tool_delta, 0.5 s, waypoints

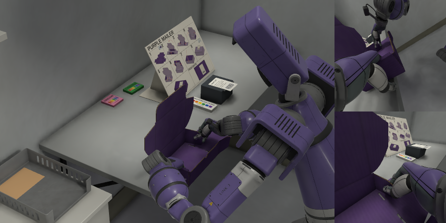R 123 1237 1717, -56 82 9, 3 -8 100, 0, tips 26 43 122, 20 54 126, 4 51 124, -12 45 120. L 33 1255 1466, 8 99 14, -44 16 -88, 35, tips 14 -26 124, 21 -76 125, 4 -76 125, -12 -76 121. Base. Camera 1273, 0 54 84, 100 0 0

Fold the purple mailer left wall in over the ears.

R492499508501497501500t495530483i499479490m501493496r500499499 L500499500500500500506t500505500i500501500m500498500r500498501 B500500500
